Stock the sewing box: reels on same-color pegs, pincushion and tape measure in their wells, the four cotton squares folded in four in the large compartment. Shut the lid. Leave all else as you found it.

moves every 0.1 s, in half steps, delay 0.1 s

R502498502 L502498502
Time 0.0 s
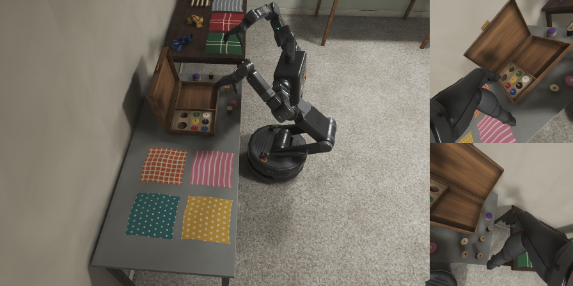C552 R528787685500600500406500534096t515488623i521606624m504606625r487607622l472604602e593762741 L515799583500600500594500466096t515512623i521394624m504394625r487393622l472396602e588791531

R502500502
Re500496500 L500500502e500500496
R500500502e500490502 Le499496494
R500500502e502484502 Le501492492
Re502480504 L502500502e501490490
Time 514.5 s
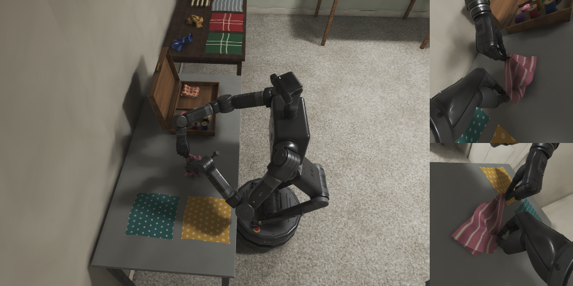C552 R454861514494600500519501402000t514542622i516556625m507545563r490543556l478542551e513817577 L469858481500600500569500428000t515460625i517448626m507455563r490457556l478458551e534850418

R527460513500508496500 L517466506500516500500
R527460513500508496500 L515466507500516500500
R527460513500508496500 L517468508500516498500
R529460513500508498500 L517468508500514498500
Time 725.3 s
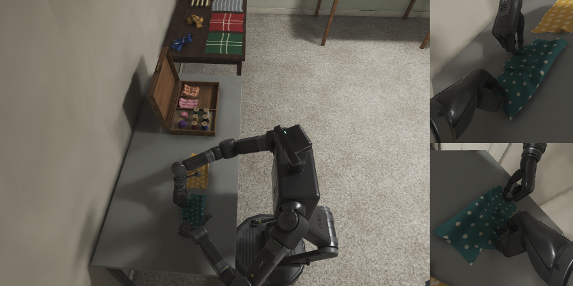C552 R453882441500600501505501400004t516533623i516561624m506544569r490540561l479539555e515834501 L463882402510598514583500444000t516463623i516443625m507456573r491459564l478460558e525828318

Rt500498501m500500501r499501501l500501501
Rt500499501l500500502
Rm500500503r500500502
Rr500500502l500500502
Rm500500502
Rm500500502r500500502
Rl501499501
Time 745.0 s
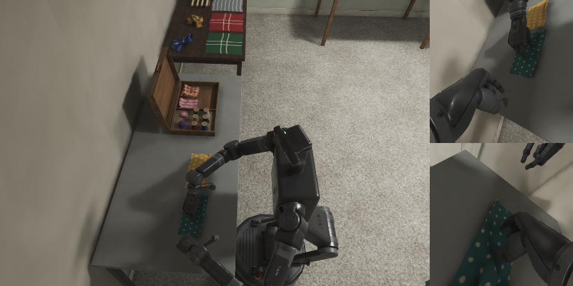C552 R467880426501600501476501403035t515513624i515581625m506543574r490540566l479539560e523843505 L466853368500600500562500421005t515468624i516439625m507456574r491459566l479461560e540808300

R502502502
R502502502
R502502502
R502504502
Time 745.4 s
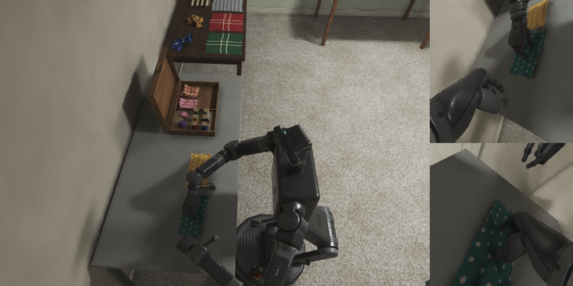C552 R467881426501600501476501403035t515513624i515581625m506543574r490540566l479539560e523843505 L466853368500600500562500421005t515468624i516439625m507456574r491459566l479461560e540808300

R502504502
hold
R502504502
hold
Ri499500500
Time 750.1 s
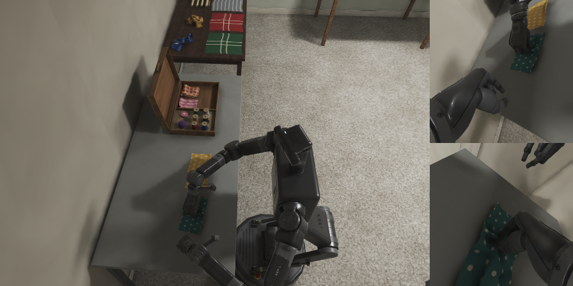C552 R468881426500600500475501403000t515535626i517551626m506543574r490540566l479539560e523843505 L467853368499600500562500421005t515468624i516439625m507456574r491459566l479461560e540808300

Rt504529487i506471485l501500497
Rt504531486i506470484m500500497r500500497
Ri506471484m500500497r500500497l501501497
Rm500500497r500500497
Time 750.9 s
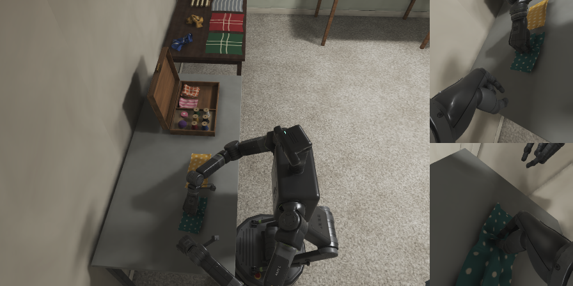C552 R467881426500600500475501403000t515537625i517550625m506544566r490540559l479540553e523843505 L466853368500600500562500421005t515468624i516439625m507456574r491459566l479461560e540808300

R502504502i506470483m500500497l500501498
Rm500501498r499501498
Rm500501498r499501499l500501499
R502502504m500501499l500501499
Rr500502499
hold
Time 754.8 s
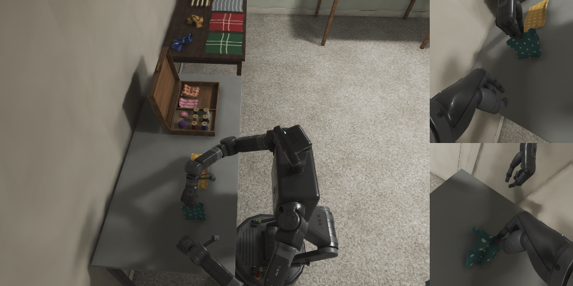C552 R468855426500600500475501403000t515537625i517550625m506545563r490543556l478542551e516833506 L466853368500600500562500421005t515468624i516439625m507456574r491459566l479461560e540808300

R509460507500514500500
R509468509500518500500
R511472509500520500500
R513474509500520500500
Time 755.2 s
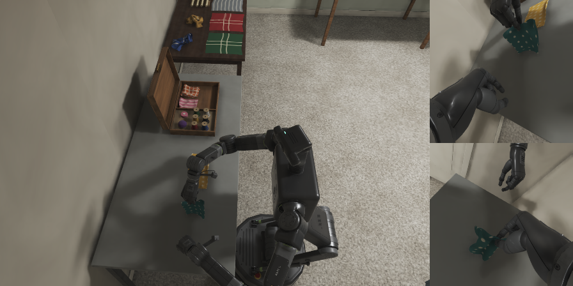C552 R469848427501600500465501406000t515537625i517550625m506545563r490543556l478542551e516831508 L466853368500600500562500421005t515468624i516439625m507456574r491459566l479461560e540808300

R511474511500520502500
R511476511500520502500
R511476509500520500500
R513474509500520500500
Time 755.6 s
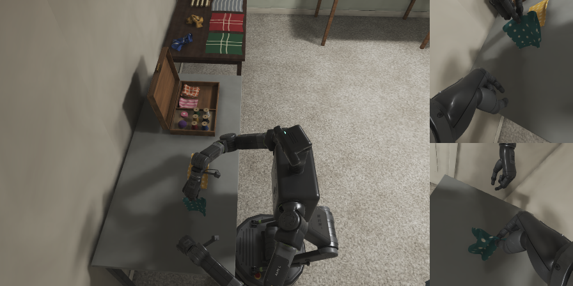C552 R471842429500600500450500413000t515537625i517550625m506545563r490543556l478542551e516830510 L466853368500600500562500421005t515468624i516439625m507456574r491459566l479461560e540808300

R513476509500520500500
R511478509500518500500
R509482507500516500500
R507486505500510500500
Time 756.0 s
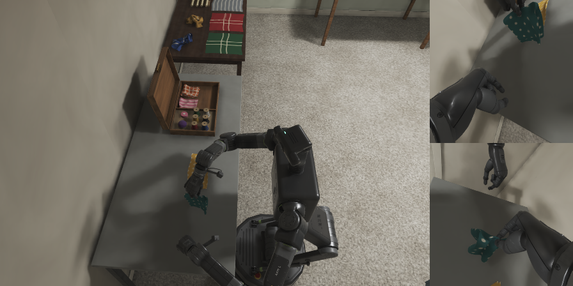C552 R473838430500600500440500420000t515537625i517550625m506545563r490543556l478542551e516829511 L466853368500600500562500421005t515468624i516439625m507456574r491459566l479461560e540808300

R504492504500506500500
hold
hold
hold
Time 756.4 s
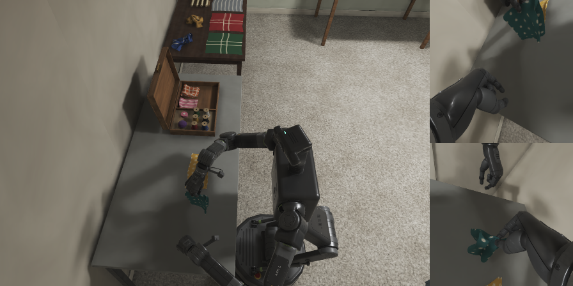C552 R473837431500600500437500422000t515537625i517550625m506545563r490543556l478542551e516829511 L466853368500600500562500421005t515468624i516439625m507456574r491459566l479461560e540808300

hold
hold
hold
hold
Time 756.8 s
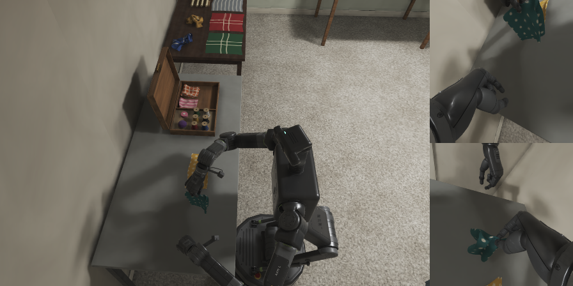C552 R473837431500600500437500422000t515537625i517550625m506545563r490543556l478542551e516829511 L466853368500600500562500421005t515468624i516439625m507456574r491459566l479461560e540808300

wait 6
B500497500
B500489500
B500478500
R503496510 B500468500
B500458499
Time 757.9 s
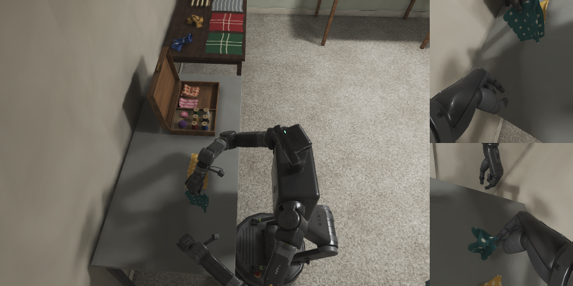C552 R474837436500600501438501422000t515537625i517550625m506545563r490543556l478542551e517829520 L467853373500600500562501421005t515468624i516439625m507456574r491459566l479461560e541808308

B500450499
B500443500
B501439500
B501433500
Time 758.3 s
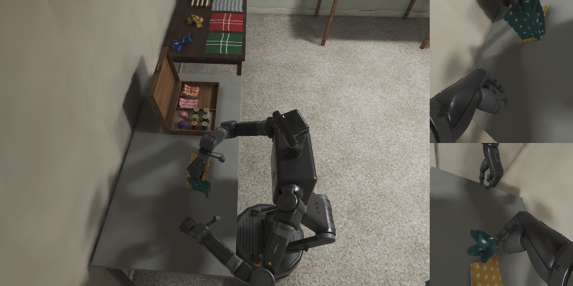C552 R476837462500600500437500422000t515537625i517550625m506545563r490543556l478542551e518829542 L469853400500600500562500421005t515468624i516439625m507456574r491459566l479461560e542808331

B500431499
B500430499
R504498502 L504498502500500500500 B500431499
L502498500 B500433500
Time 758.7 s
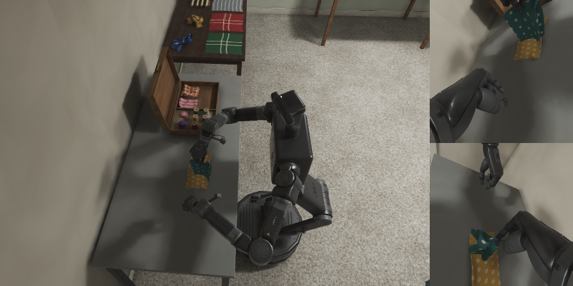C552 R477837488500600500437500422000t515537625i517550625m506545563r490543556l478542551e520829572 L470853426500600500561500421005t515468624i516439625m507456574r491459566l479461560e544808361

B500437500
B500441500
B500448500
B500456500
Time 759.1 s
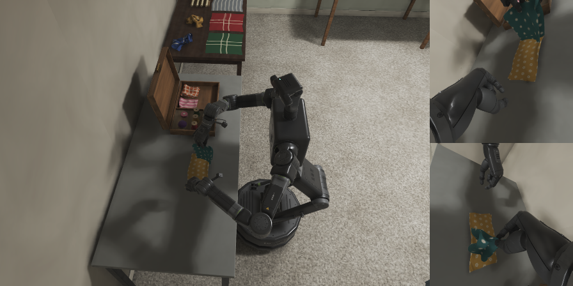C552 R479837514500600500437500422000t515537625i517550625m506545563r490543556l478542551e522829596 L472853452500600500561500421005t515468624i516439625m507456574r491459566l479461560e546808386

B500466499
B500476499
B500486500
hold
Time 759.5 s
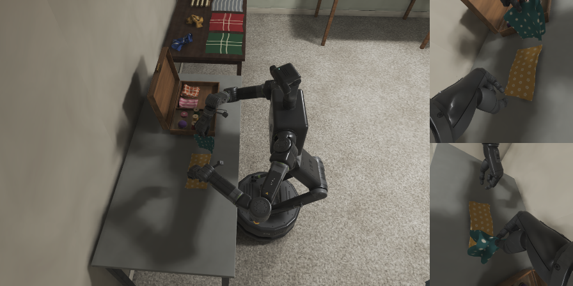C552 R480837528500600500437500422000t515537625i517550625m506545563r490543556l478542551e523829608 L473852466500600500561500421005t515468624i516439625m507456574r491459566l479461560e547808397

hold
hold
hold
hold
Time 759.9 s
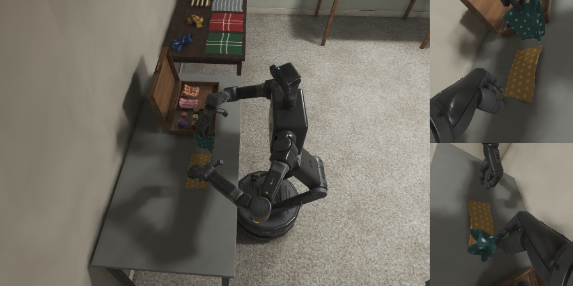C552 R480837527500600501437501422000t515537625i517550625m506545563r490543556l478542551e523829608 L473853465500600500561500421005t515468624i516439625m507456574r491459566l479461560e547808397

hold
hold
hold
hold
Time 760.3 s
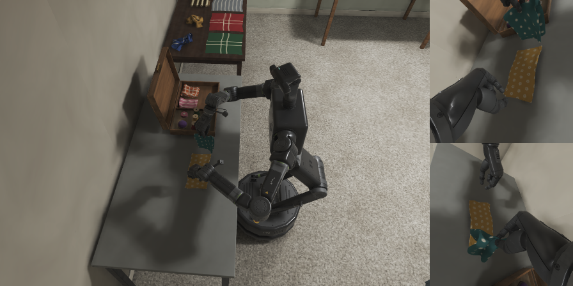C552 R480837528500600500437500422000t515537625i517550625m506545563r490543556l478542551e523829608 L473853466500600500561500421005t515468624i516439625m507456574r491459566l479461560e547808397

hold
hold
hold
hold
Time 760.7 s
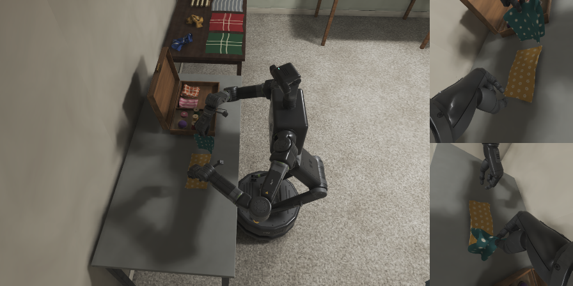C552 R480837528500600500437500422000t515537625i517550625m506545563r490543556l478542551e523829608 L473853465500600500561500421005t515468624i516439625m507456574r491459566l479461560e547808397

hold
hold
hold
hold
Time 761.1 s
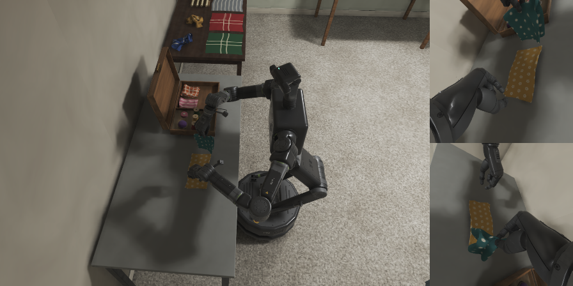C552 R480837528500600500437500422000t515537625i517550625m506545563r490543556l478542551e523829608 L473853466500600500561500421005t515468624i516439625m507456574r491459566l479461560e547808397

hold
hold
hold
hold
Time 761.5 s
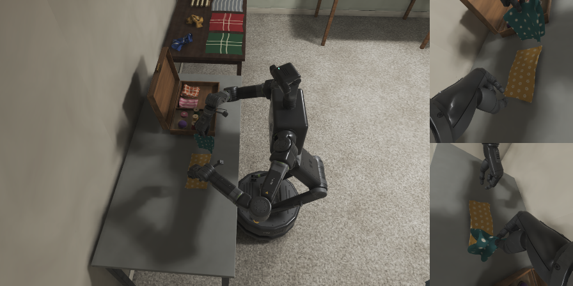C552 R480837528500600500437500422000t515537625i517550625m506545563r490543556l478542551e523829608 L473853466500600500561500421005t515468624i516439625m507456574r491459566l479461560e547808397

R502498504
R507496507500502500500
R511496513500506500500
R520494524500510500500
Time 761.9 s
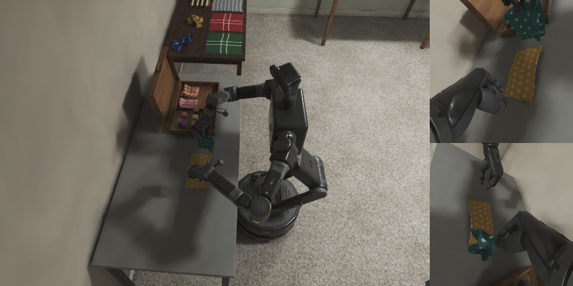C552 R481837529500600501436501423000t515537625i517550625m506545563r490543556l478542551e524829609 L473853465500600500561500421005t515468624i516439625m507456574r491459566l479461560e547808397

R527494534500514500500
R534492541500518500500
R539490547500520500500
R541490550500520500500
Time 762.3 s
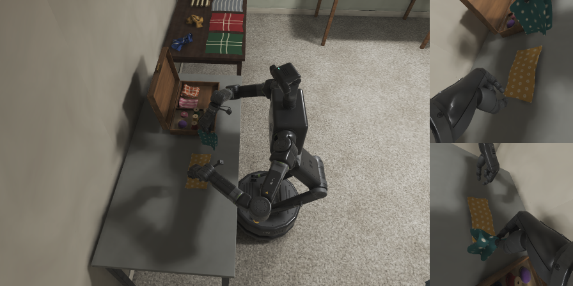C552 R488836536500600500427500432000t515537625i517550625m506545563r490543556l478542551e527830615 L473853466500600500561500421005t515468624i516439625m507456574r491459566l479461560e547808397

R539492549500520500500
R539492549500522500500
R541492548500522500500
R541490548500522500500
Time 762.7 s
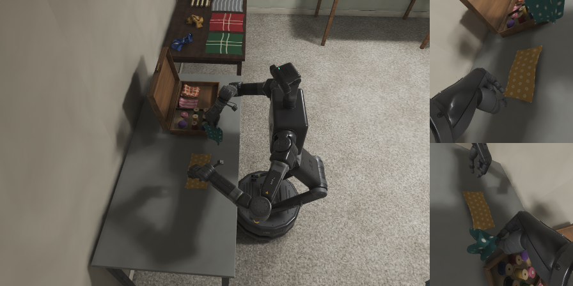C552 R495834546500600500418500443000t515537625i517550625m506545563r490543556l478542551e533831623 L473853466500600500561500421005t515468624i516439625m507456574r491459566l479461560e547808397

R539490551500522500500
R537490551500520500500e527476550
R537492553502520498500e527468556
R536492557500520498500e535474553
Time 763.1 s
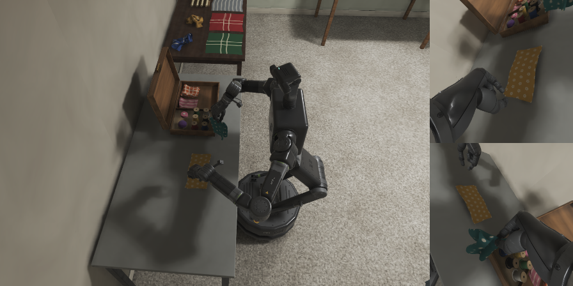C552 R503833556499600500410500457000t515537625i517550625m506545563r490543556l478542551e538827632 L473853466500600500561500421005t515468624i516439625m507456574r491459566l479461560e547808397

R532496559500518498500
R524496564500516500500
R519498569500516500500
R515500571500514500500
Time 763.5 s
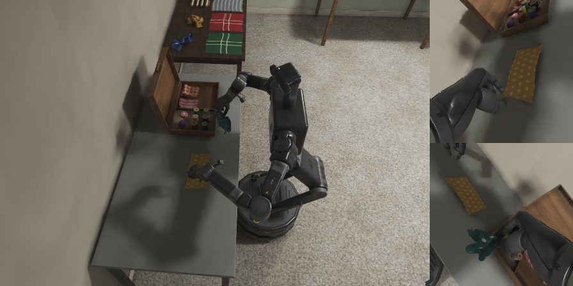C552 R508832569500600500405499468000t515537625i517550625m506545563r490543556l478542551e549824643 L473853466500600500561500421005t515468624i516439625m507456574r491459566l479461560e547808397

R513502573502512500500
R511502573502510500500
R509500573500512500500
R509500573500512500500
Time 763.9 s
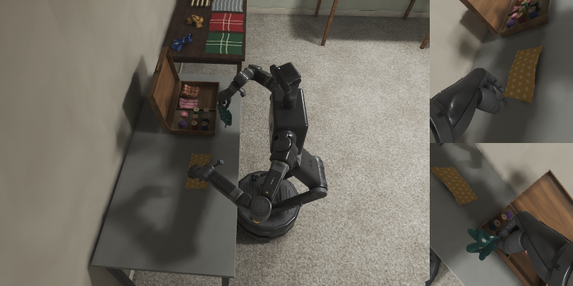C552 R511833584500600500403500476000t515537625i517550625m506545563r490543556l478542551e566819654 L473853466500600500561500421005t515468624i516439625m507456574r491459566l479461560e547808397

R509502573500512500500
R509502573500512500500
R509502573500512500500
R509502573500510500500
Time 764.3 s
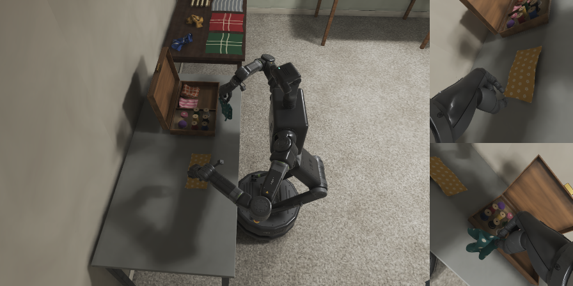C552 R513834599500600500401500485000t516537625i517550625m506545563r490543556l478542551e587802661 L473853466500600500561500421005t515468624i516439625m507456574r491459566l479461560e547808397

R509500571500510500500e596318493
R509498571500512500500e574350475
R507500572500512500500
R507502574500512500500
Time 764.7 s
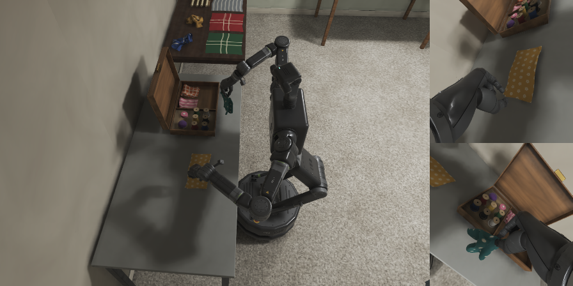C552 R515834615500600500400500493000t516537625i517550625m506545563r490543556l478542551e604772658 L474852466500600500561500421005t515468624i516439625m507456574r491459566l479461560e547808397

R507502576500512500500
R507502576500512500500
R507506574500512500500
R507512572500510500500
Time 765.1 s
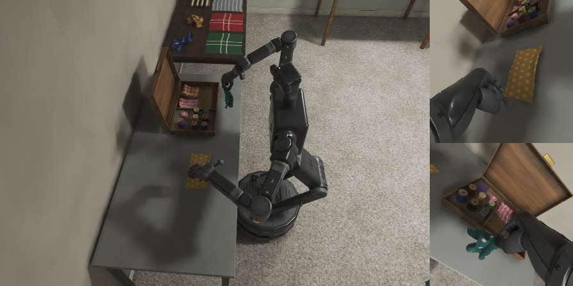C552 R517835631500600500400500501000t516537625i517550625m506545563r490543556l478542551e611763654 L474852466500600500561500421005t515468624i516439625m507456574r491459566l479461560e547808397

R505514570500508500500
R503518572500508500500
R503520572502508500500
R503522572502508500500
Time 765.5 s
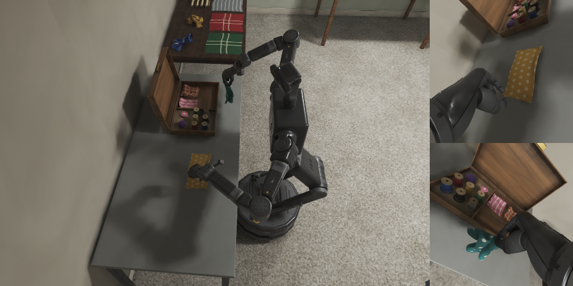C552 R517839644500600500400500506000t516537625i517550625m506545563r490543556l478542551e614761652 L473852466500600500561500421005t515468624i516439625m507456574r491459566l479461560e547808397

R503522572500506500500
R501522570500506500500
R502520568502508500500
R502520562
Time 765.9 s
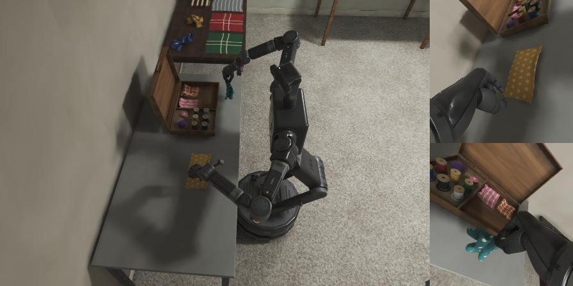C552 R518843659500600500401500511000t516537625i517550625m506545563r490543556l478542551e613764654 L473852466500600500561500421005t515468624i516439625m507456574r491459566l479461560e547808397

R503516552500506500500
R501510536
R500504522
R499502508
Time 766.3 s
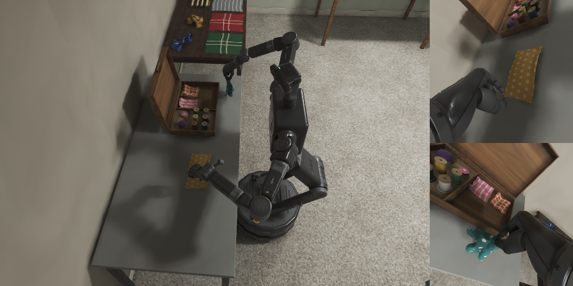C552 R519846667500600500401500514000t516537625i517550625m506545563r490543556l478542551e613767655 L473852466500600500561500421005t515468624i516439625m507456574r491459566l479461560e547808397

hold
hold
hold
hold
hold
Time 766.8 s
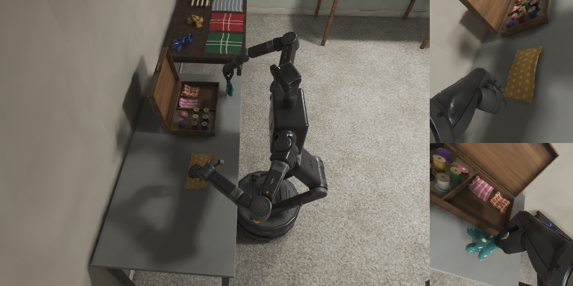C552 R519846667500600500401500514000t516537625i517550625m506545563r490543556l478542551e613767655 L473852466500600500561500421005t515468624i516439625m507456574r491459566l479461560e547808397

R498498498
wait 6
R496502496
R492504497
R485508495
